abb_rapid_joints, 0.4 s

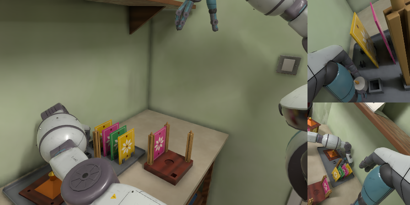R joints 28 123 43 84 134 -85 -12, 598 -418 1397, 0 0 -100, 82 57 0, 119, tips 21 -14 152, 30 130 154, 6 130 155. L joints 119 0 -73 30 99 -66 -50, 992 -124 828, 1 0 -100, -30 95 0, 20, tips 21 -28 153, 23 -82 155, 9 -55 93. Torso joints 290. Base. Camera 283 417 1411, 48 -80 -37, -85 -53 4
T_ROB_R: MoveAbsJ [28.1,123.2,42.9,84.5,134.3,-85.3,-12.4], vmax, fine, tool0;
T_ROB_R: g_MoveTo 119.0;
T_ROB_R: Set_thumb [21.3,-13.6,151.9];
T_ROB_R: Set_index [29.9,129.6,153.6];
T_ROB_R: Set_middle [5.8,130.3,154.5];
T_ROB_L: MoveAbsJ [118.5,-0.4,-73.3,29.5,99.0,-65.8,-49.6], vmax, fine, tool0;
T_ROB_L: g_MoveTo 19.6;
T_ROB_L: Set_thumb [21.5,-28.4,153.0];
T_ROB_L: Set_index [22.9,-82.2,154.6];
T_ROB_L: Set_middle [9.0,-54.6,92.6];
Set_torso [289.6];
Set_base [0.0,0.0,0.0];

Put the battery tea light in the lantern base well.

T_ROB_R: MoveAbsJ [28.2,123.2,42.9,84.5,134.3,-85.3,-12.4], vmax, fine, tool0;
T_ROB_R: Set_thumb [21.2,-13.5,151.9];
T_ROB_R: Set_index [30.0,129.5,153.6];
T_ROB_L: MoveAbsJ [121.6,0.0,-74.0,30.5,100.4,-67.8,-47.7], vmax, fine, tool0;
T_ROB_L: g_MoveTo 3.6;
T_ROB_L: Set_thumb [22.5,-39.4,151.0];
T_ROB_L: Set_index [23.8,-73.7,152.2];
T_ROB_L: Set_middle [9.0,-54.0,85.6];
Set_base [0.1,0.0,0.0];
